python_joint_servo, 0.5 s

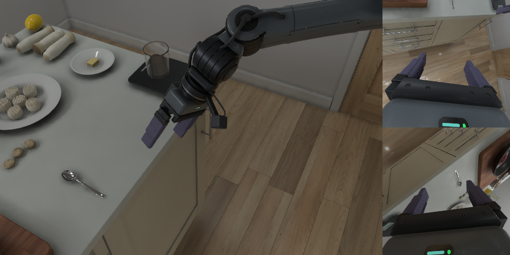R joints -35 26 17 114 -40 -38 97, 338 -377 1070, 52 9 -85, 64 62 46, 94. L joints 15 31 -43 107 -60 -32 -120, 371 14 1124, 13 -60 -79, -83 -50 24, 94. Torso joints 757. Base. Camera 308 141 1650, -4 -68 -73, -100 8 -2
right.servo_j([-0.606, 0.450, 0.297, 1.989, -0.707, -0.666, 1.694])
right.gripper.move(0.094)
left.servo_j([0.269, 0.537, -0.747, 1.875, -1.040, -0.556, -2.089])
left.gripper.move(0.094)
torso.move(0.757)
base.move(0.000, 0.000, 0.000)

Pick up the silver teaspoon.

right.servo_j([-0.492, 0.679, -0.145, 1.927, -0.131, -0.756, 0.689])
left.servo_j([0.269, 0.537, -0.747, 1.873, -1.040, -0.555, -2.091])
